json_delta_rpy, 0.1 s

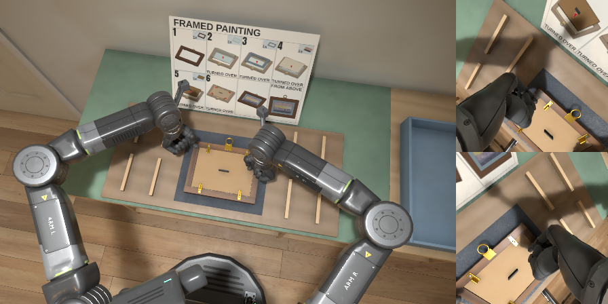R 496 -69 56, -15 59 -79, 15 -78 -61, 0, tips 21 44 81, 15 59 127, 6 44 75, -10 40 66, -22 38 60. L 534 102 57, -17 -66 -73, -12 -72 68, 0, tips 21 -44 80, 17 -48 124, 6 -44 74, -10 -40 66, -22 -38 60. Base. Camera 200 -82 1012, 33 8 -94, 18 -98 -2

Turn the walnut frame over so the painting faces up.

{"right": {"position": {"x": 10.5, "y": -13.2, "z": -0.2}, "rotation": {"roll": 1.0, "pitch": 1.0, "yaw": -0.5}, "index": {"index_x": 1.0, "index_y": -4.9, "index_z": -1.0}}, "left": {"position": {"x": 1.1, "y": 7.6, "z": -2.7}, "rotation": {"roll": 0.1, "pitch": 0.9, "yaw": 0.1}}}
